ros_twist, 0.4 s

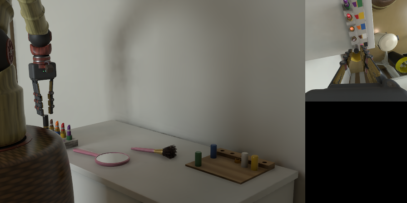R 482 567 113, 0 -1 -100, -99 15 -1, 28. Base. Camera -308 -874 477, 67 71 -21, 73 -69 -1

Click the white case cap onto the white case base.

twist: {linear: {x: 0.048, y: -0.135, z: 0.066}, angular: {x: 0.01, y: -0.01, z: 0.02}}
gripper: {position: 0.028}
cmd_vel: {linear: {x: 0.000, y: 0.000}, angular: {z: 0.000}}
